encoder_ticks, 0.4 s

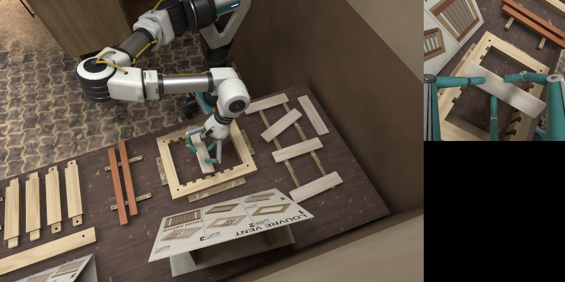R joints 124 50 -111 131 89 -103 -99, 528 -292 86, 5 -44 -90, -100 6 -8, 46, tips 0 -28 179, 27 14 180, -27 14 179. Torso joints 193. Base. Camera 891 -364 930, -43 14 -89, 40 91 -5
3457,2622,786,3534,3064,873,923,46,0,-28,179,27,14,180,-27,14,179,193,0,0,2048

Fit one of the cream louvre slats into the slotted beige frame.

3456,2591,762,3527,3054,855,941,31,0,-28,179,22,13,178,-22,13,178,192,0,0,2048
